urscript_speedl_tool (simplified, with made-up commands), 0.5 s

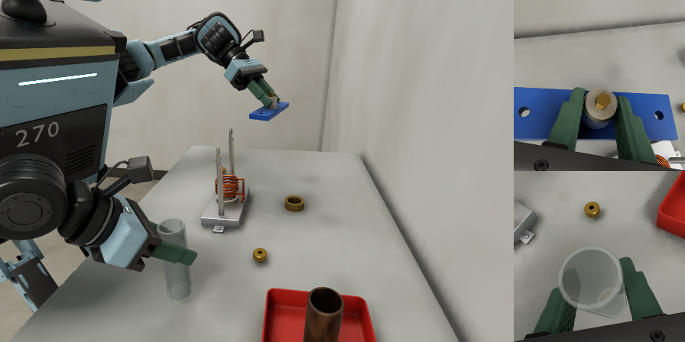R -114 293 355, 59 68 43, 59 0 -81, 39. L 36 146 743, 65 65 -40, -53 1 -85, 29. Base. Camera 1251, 0 42 91, 100 -1 0

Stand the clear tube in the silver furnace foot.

right: speedl(in_tool([0.036, -0.001, -0.034, 0.00, 0.00, 0.00]), a=5)
right: rq_move(253)
left: speedl(in_tool([0.000, 0.000, 0.000, 0.00, 0.00, 0.00]), a=5)
left: rq_move(254)
set_base([0.000, 0.000, 0.000])
